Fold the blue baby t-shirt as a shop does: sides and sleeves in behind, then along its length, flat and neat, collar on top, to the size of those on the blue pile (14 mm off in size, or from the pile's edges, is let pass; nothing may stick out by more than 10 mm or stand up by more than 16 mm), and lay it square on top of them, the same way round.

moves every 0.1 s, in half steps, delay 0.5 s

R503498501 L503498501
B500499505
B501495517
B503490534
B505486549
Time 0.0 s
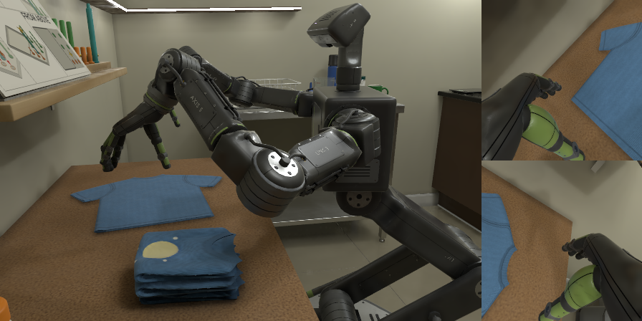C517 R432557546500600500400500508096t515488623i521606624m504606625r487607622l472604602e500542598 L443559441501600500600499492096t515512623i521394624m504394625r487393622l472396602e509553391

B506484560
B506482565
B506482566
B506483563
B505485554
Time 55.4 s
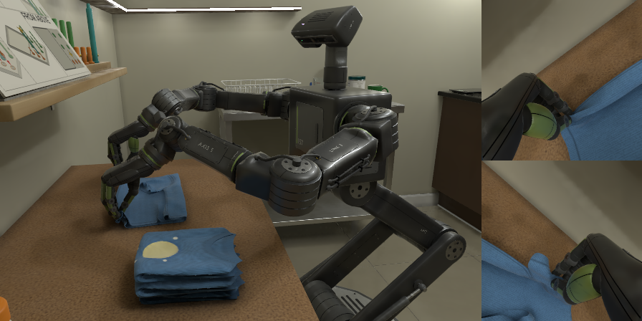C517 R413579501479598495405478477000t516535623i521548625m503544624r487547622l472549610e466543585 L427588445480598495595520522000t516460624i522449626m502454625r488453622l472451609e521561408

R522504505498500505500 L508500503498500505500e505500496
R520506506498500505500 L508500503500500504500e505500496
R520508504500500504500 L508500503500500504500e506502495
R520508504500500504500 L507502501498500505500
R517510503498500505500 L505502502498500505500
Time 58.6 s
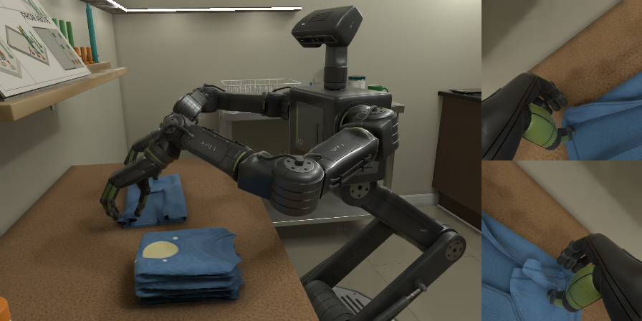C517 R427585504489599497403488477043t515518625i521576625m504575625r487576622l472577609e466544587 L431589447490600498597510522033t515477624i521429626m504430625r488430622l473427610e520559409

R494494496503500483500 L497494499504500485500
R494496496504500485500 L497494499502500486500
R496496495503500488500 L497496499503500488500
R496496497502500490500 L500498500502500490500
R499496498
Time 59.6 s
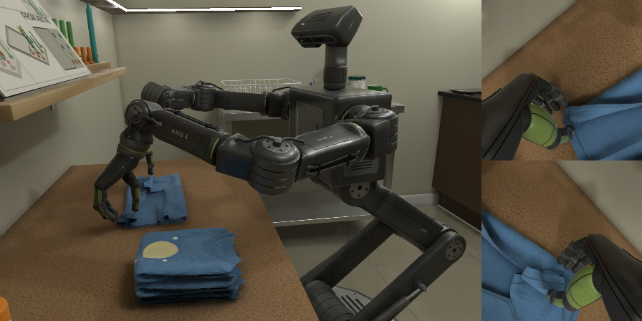C517 R424584501520598505405521477042t515518625i521575625m504575625r487576622l472577609e465542576 L430587446520598505595479522031t515476624i521430625m504430625r488430622l473427610e512553418

hold
R503508501 L496500502
R501518502 L488502503
R500518500 L488502503
R503512501 L493504503
R507506501 L497506504
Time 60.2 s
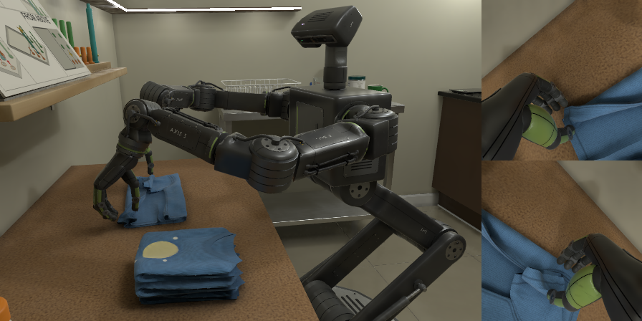C517 R424584501520598505405520477042t515518625i521575625m504575625r487576622l472577609e465542576 L430587446520598505595479522031t515476624i521430625m504430625r488430622l473427610e511553418

R512502503 L502510504
R517500503 L502510504
R520498504 L503510501
R520496504 L505506502e501498497
R518496505 L511502504
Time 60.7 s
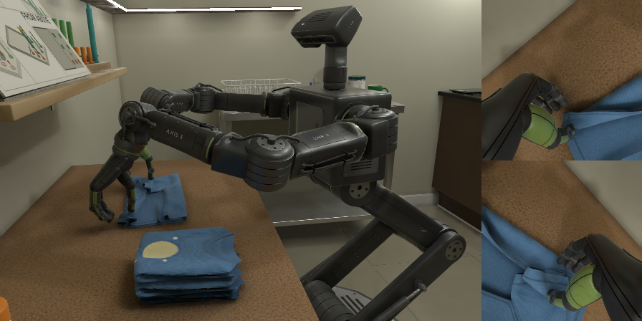C517 R425588502520598505405520477042t515518625i521575625m504575625r487576622l472577609e465544577 L427589447520598505595479522031t515476624i521430625m504430625r488430622l473427610e510553421

R518494505 L513496505
R518494505 L515498504
R517492503 L514496502
R517492503 L513494500
R515490504 L513490500
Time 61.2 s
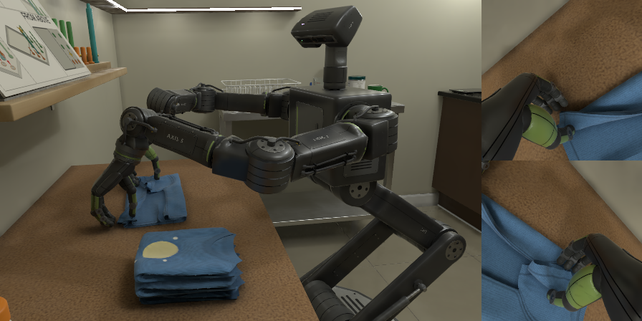C517 R429588503520598504405520477042t515518625i521575625m504575625r487576622l472577609e465544580 L428591448520598504595479522031t515476624i521430625m504430625r488430622l473427610e510554420

R515490504 L512488503
R517490503 L512488503
R518492505 L513490500
R518492505502500499500 L513492500
R518494505 L513492500
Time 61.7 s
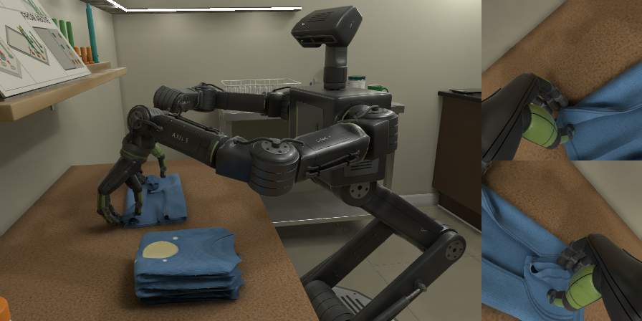C517 R433587503520598505405520477042t515518625i521575625m504575625r487576622l472577609e465543581 L431591448520598504595479522031t515476624i521430625m504430625r488430622l473427610e512555418

R518496505 L514494502
R516496506 L514494502
R516496506 L514494502
R516496506 L513494500
R518498505 L514496502
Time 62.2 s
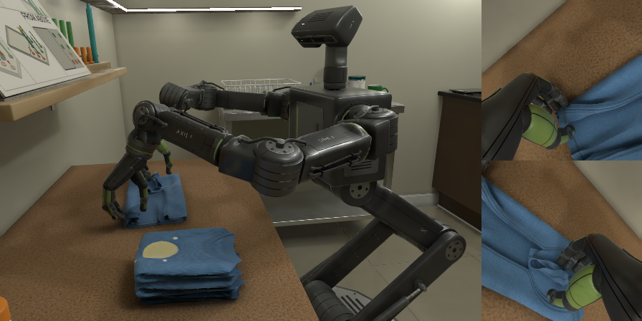C517 R438585505520598505405521478042t515518625i521575625m504575625r487576622l472577609e466542583 L435588449520598504595479522031t515476624i521430625m504430625r488430622l473427610e514554415

R518498505 L514498502
R519498507 L516498501
R518500505 L516498501
R518500505 L514498502
R518502505 L512498503
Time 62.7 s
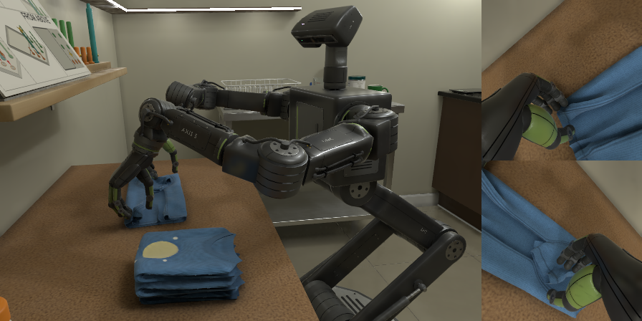C517 R442584506520598505405521478042t515518625i521575625m504575625r487576622l472577609e466542585 L438587449520598504595479522031t515476624i521430625m504430625r488430622l473427610e515554413

R518502505 L514498502
R516502506 L514498502
R518500505 L514498502
R518500505 L514498502
R518498505 L515498504
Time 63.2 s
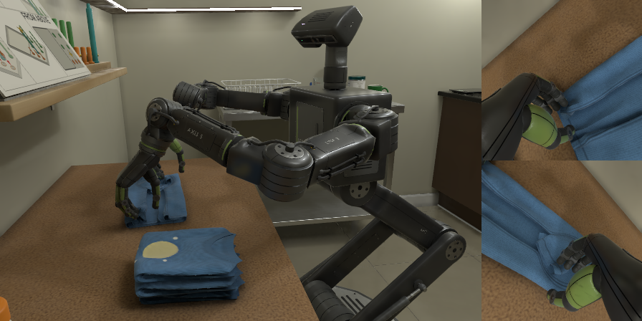C517 R446585507520598505405520477042t515518625i521575625m504575625r487576622l472577609e467542587 L442588449520598504595479522031t515476624i521430625m504430625r488430622l473427610e517555411

R516498506 L515496504
R516496506 L514494502
R518492505 L512494503
R518490505 L512494503
R516492506 L512492503
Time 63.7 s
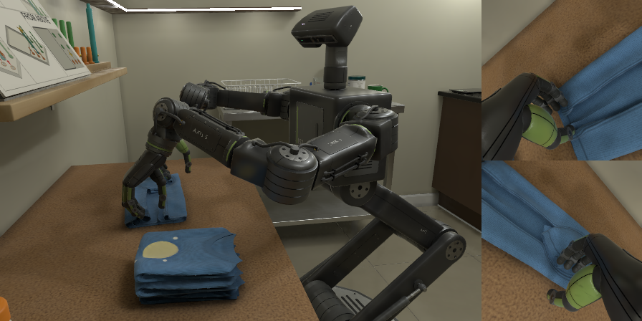C517 R451586509520598505405521478042t515518625i521575625m504575625r487576622l472577609e467542588 L446588450520598504595479522031t515476624i521430625m504430625r488430622l473427610e519556409

R511494504
hold
L503498501
hold
B499501499
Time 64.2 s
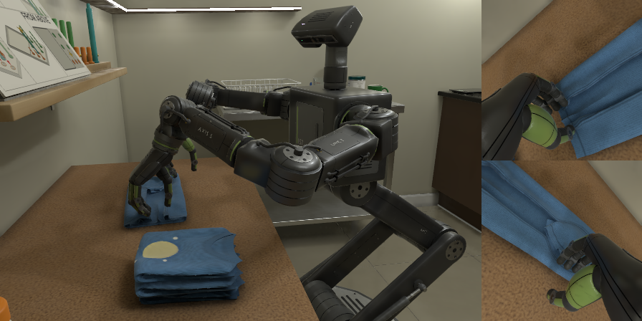C517 R455584510520598505405521478042t515518625i521575625m504575625r487576622l472577609e467541590 L449587451520598504595479522031t515476624i521430625m504430625r488430622l473427610e520555408

B494505489
B485513471
L506496499501500502500 B476520455
B472523449
L505496497 B474521454
R497500499 B482515468
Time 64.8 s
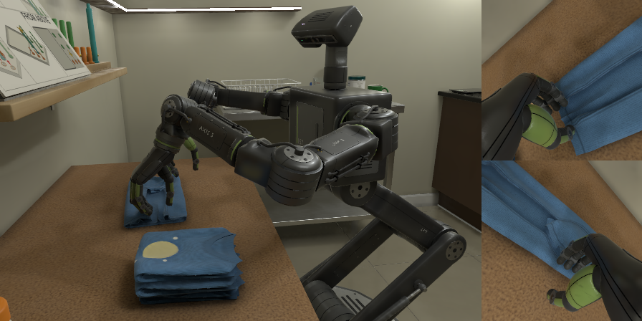C517 R456584511520598505405521479042t515518625i521575625m504575625r487576622l472577609e469541590 L449587452521598504595479521031t515476624i521430625m504430625r488430622l473427610e520555408

hold
hold
hold
hold
hold
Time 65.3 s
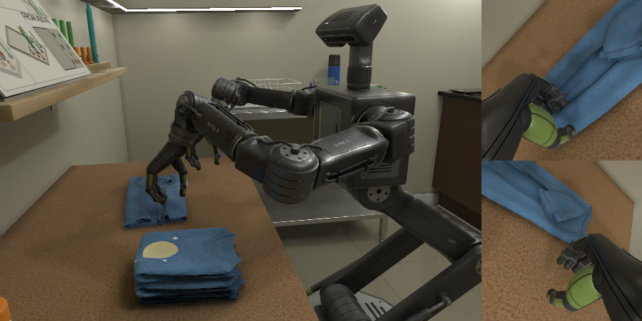C517 R473583522520598502402520494042t515518625i521575625m504575625r487576622l472577609e497541599 L456586465520598501598480505031t515476624i521430625m504430625r488430622l473427610e518556411

hold
hold
hold
hold
hold
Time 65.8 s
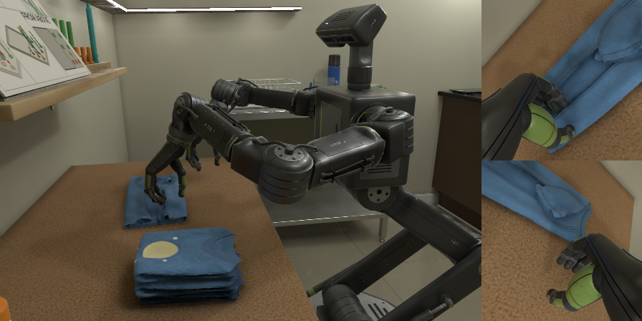C517 R471584523521598502402521494042t515518625i521575625m504575625r487576622l472577609e497541599 L455587465521598501598479505031t515476624i521430625m504430625r488430622l473427610e517556411

R503494501501504502500t500509500i500493500m500492500r500493500l500493500 L503494501501506502500t500508500i500492500m500493500r500492500l500493500
R500492500501508502500t500514500i500488500m500488500r500488500l500488500 L503490501501512502500t500511500i500490500m500490500r500489500l500490500
R497490499501512502500t500513500i500488500m500487500r500488500l500488500 L502490499501516502500
R496490500502514504500t501505499i500498500m500498500l501494500 L500488500502518504500i500496500
R492490502502514504500t502515495i500492498m500495498r500496500l501497500 L499488503504520503500
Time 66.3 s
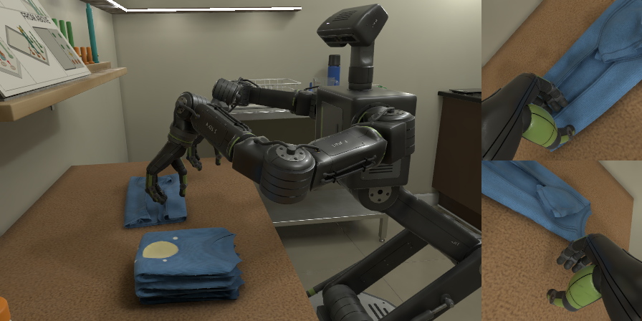C517 R471584522521598502402521494042t515518625i521575625m504575625r487576622l472577609e497541599 L455586465521598501598479505031t515476624i521430625m504430625r488430622l473427610e518556411

R489492501502514504500t501505498i500497499m500497499 L497488504504522503500
R485492501502516504500t501513496i499492498m501494498 L495490504502524504500
R480490500503516505500t502518493i499490497m501494498 L495490504502524504500
R476490500503518505500t502518492i499490496 L496490506504524505500
R471492500502518504500t499491503i500504501m500502501 L494492507504526505500
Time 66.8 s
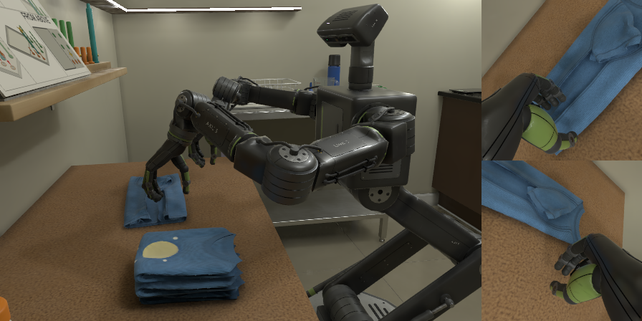C517 R470582522519598501402518504017t515532624i521564625m504563626r487563622l472565609e496540597 L455584465519598500598481492052t515487624i521420626m504420625r488419622l473418610e519555409

R467494500502518504500t499485505i501504502m499505502 L492494506502528504500
R465496501503520505500 L491494509502528504500
R462496500503520505500 L491494509503528505500
R459496502501520506500 L491496509504530505500
R459498502501520506500 L489498510504530505500
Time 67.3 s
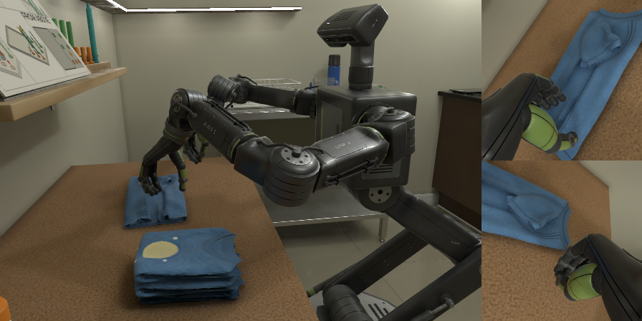C517 R463580522515599500403514521000t516547620i520557623m505556623r487561622l473564609e495538592 L453582467515599499593486466052t515487624i521420626m504420625r488419622l473417610e519556409

R458500500503520505500 L489500510503530505500
R458502500503520505500 L489500510503530505500
R458504500503522507500 L491504509504528503500
R461506501503520505500 L491506509504528503500
R464506499503520505500 L491506509503528505500
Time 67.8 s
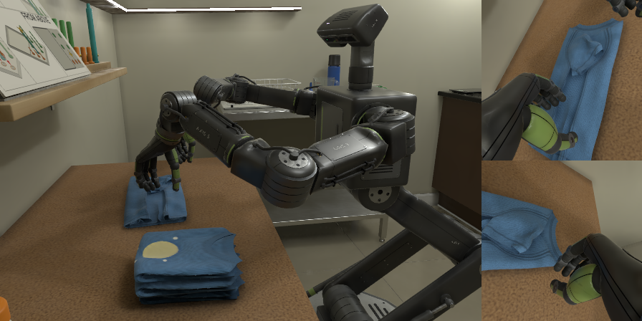C517 R453580523511599499408510538012t515533624i521561625m504560625r487561622l473564609e493537587 L450581468511599498582490444052t515487624i521420626m504420625r488419622l473417610e518557410

R467506500501520506500 L492506506503528505500
R471508500501518506500 L494508505503528505500
R476510500503518505500 L494510507502526504500
R480510500503516505500 L496510506502524504500
R483510501502516504500 L497510504504524503500
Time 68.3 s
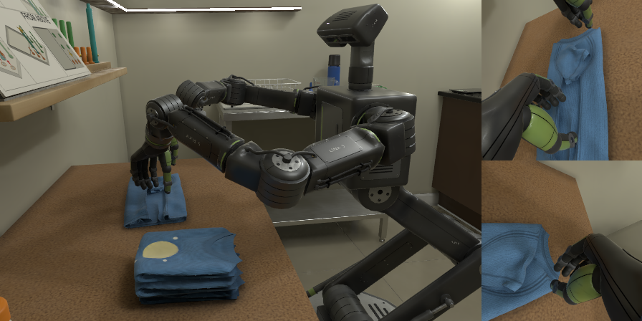C517 R440582522505600500418505557012t515533624i521561625m504560625r487561622l473564609e491537577 L446583471506600499561496421052t515487624i521420626m504420625r488419622l473417610e515559415

R487510502502516504500 L499510503504522503500
R491510500502514504500 L499510503502520504500
R496510500502512504500 L501510502502518504500
R498508501502512504500 L501510502501516502500
R500508500502510504500 L501508502501514502500
